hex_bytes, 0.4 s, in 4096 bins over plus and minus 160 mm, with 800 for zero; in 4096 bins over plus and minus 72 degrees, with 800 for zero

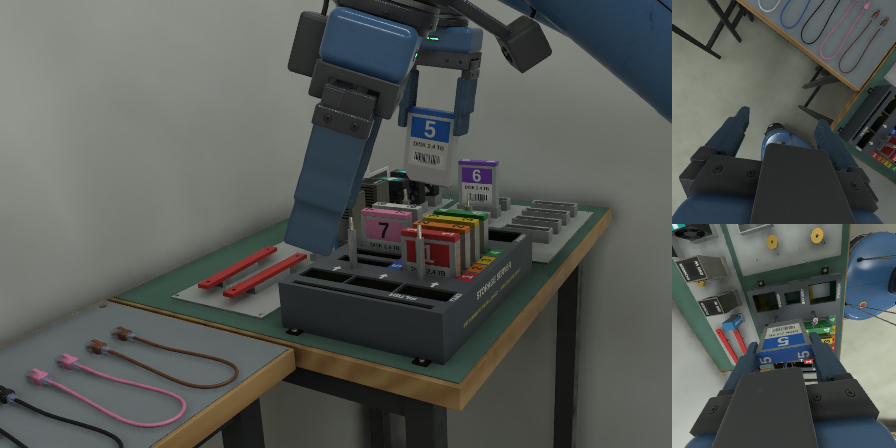R 121 135 891, -12 99 5, 83 13 -54, 70. L -13 115 422, -34 94 5, 16 0 99, 94. Base. Camera 352, -2 29 96, 100 7 0

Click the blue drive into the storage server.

3A768F8E57378288065D4800800800800800800000800800800
